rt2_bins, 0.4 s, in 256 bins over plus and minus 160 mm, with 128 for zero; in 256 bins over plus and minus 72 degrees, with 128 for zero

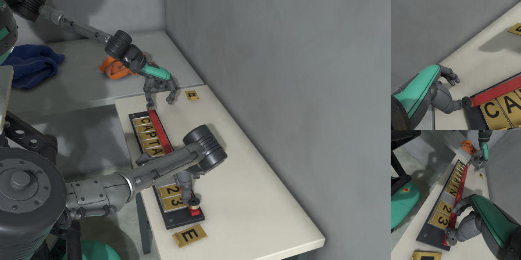R 388 -182 44, 0 2 -100, 9 100 2, 39, tips 21 19 125, 24 73 126, 7 73 126, -10 40 66, -21 39 59. L 433 216 43, 1 0 -100, -100 -6 -1, 40, tips 9 -17 124, 24 -73 126, 6 -72 125, -10 -40 66, -21 -39 59. Camera 228 -741 608, 26 78 -57, 95 -32 0

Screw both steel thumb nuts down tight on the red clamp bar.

0 139 114 128 128 128 143 166 126 129 128 128 128 128 128 128 128 128 128 128 128 128 128 116 113 128 128 127 133 168 132 126 128 128 128 128 128 128 128 128 128 128 128 128 128
